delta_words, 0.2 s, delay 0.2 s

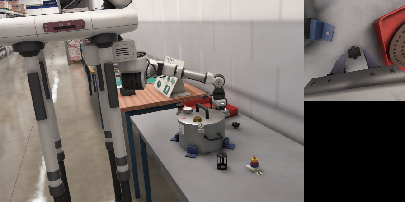R 337 612 1570, -1 100 0, -14 0 99, 55. Base. Camera 660, -3 29 96, 100 9 0

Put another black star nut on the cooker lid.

R left 1 down 19 cw 1 B500500500
